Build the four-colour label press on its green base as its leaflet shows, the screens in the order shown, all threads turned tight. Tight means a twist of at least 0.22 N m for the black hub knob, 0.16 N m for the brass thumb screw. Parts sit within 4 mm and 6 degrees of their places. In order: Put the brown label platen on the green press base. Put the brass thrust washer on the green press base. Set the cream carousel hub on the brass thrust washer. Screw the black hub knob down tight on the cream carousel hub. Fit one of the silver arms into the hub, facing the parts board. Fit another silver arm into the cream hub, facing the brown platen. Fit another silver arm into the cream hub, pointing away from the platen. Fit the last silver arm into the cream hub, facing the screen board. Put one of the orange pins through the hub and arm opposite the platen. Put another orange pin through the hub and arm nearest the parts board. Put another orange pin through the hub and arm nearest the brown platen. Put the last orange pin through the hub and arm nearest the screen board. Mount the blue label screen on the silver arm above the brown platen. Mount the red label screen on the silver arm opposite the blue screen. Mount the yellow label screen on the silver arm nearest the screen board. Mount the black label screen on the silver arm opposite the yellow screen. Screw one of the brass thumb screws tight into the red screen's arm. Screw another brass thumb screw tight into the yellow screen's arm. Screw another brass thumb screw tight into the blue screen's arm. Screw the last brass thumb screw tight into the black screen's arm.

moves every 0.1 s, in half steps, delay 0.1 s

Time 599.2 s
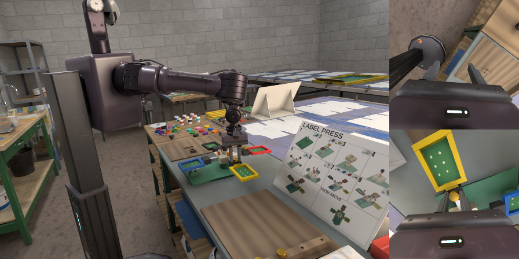C517 R536621508500600500402500520024e525527440 L419593599500600500570500571070e350502608

R500498498500616500500
R502498498500610498500
R502498498500568498500
R500498498500524500500
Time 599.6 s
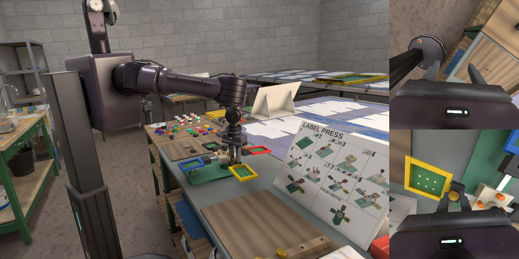C517 R536621508500600500437500578025e525530439 L419593599500600500570500571070e350502608

hold
hold
R504498501
R508498501
hold
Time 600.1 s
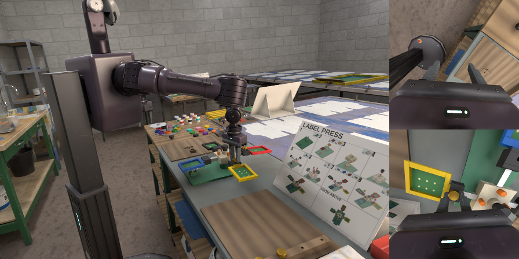C517 R536621508499600500440500580024e525530439 L419593599500600500570500571070e350502608

R502498498500502498510
R500498498500502498508
hold
hold
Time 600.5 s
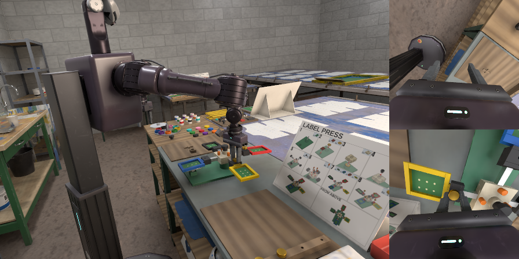C517 R537621508500600500441500581034e525530439 L419593599500600500570500571070e350502608

R498496500
R498486500e503488504
R498470498e504476499
R498452486500496500500e503464490
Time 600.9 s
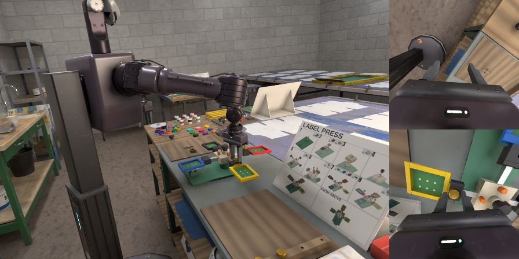C517 R537620508500600500441500581032e525529439 L419593599500600500570500571070e350502608

R496442469500490500500e499456476
R494452437500480500500e489454448
R493470404500470500500e474466422
R493488390500464500500
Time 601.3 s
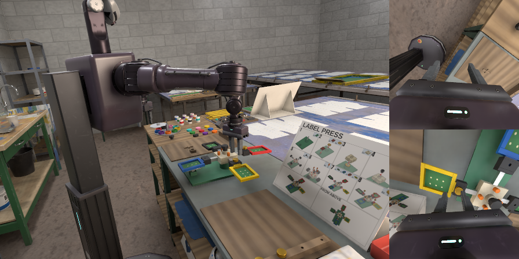C517 R537608498500600500432501573032e522518426 L419593599500600500570500571070e350502608

R493498384500462502507
R493506384500460502500
R493510386500460500500
R491514386498462500500
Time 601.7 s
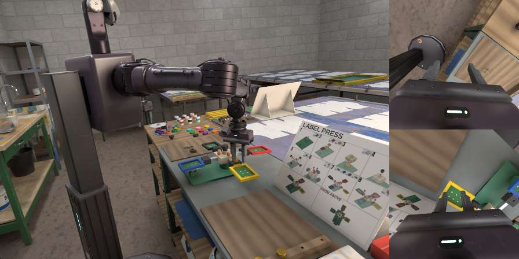C517 R536608476500600500416500553038e512517410 L419593599500600500570500571070e350502608

R491516386500462500500
R491516384500462500500
R493518386500462498500
R495520388500462498500
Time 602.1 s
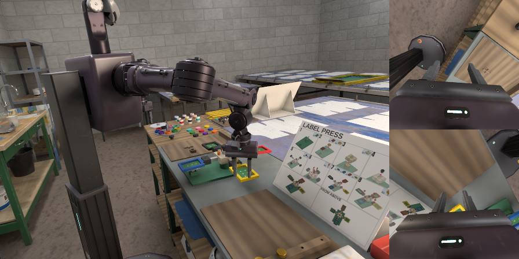C517 R534612447500600500403500523039e491514392 L419593599500600500570500571070e350502608

R493520386498462500500e441488470
R493520388498462500500e445490474
R493522388500460500500
R491522388500460500500
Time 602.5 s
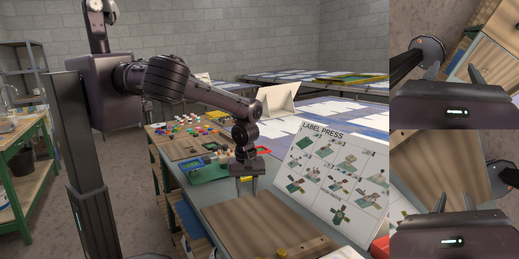C517 R533616425500600500400500498039e481511387 L419593599500600500570500571070e350501608

R491522386500462500500
R493522388500462498500
R493522390500462498500e490492499
R492520398500466500500e496496499
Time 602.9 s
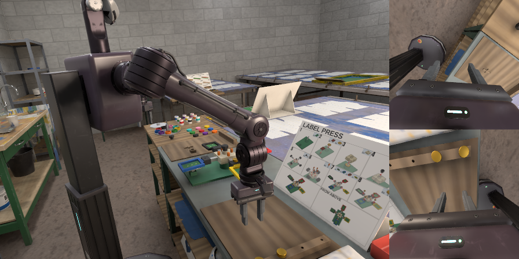C517 R532622400500600500405500468039e475507385 L419593599500600500570500571070e350501608

R494516410498470500500
R495510435498478498500
R495506461500486498500
R496502481
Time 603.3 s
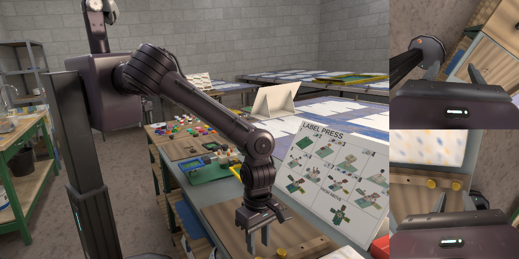C517 R531626380500600500415500448039e475506385 L419593599500600500570500571070e350501608

hold
hold
hold
hold
hold
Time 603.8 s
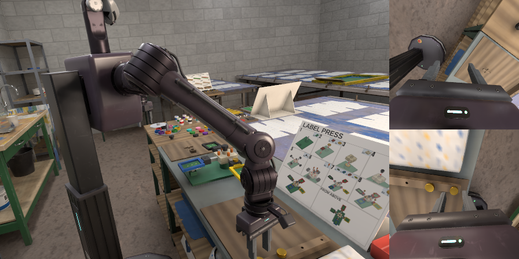C517 R531626378500600500416500446039e476506385 L419593599500600500570500571070e350502608

R496498503
hold
hold
hold
R498510500500496500500
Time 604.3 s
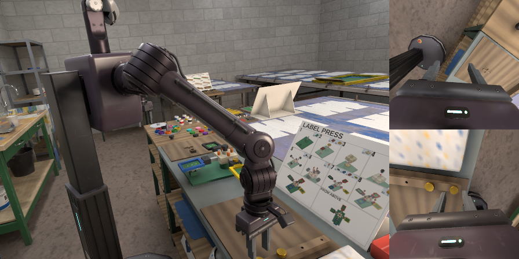C517 R531626379500600500416500446039e475506385 L419593599500600500570500571070e350501608

R498522500500492500500
R498528500500494500500
R500526500
R500520500
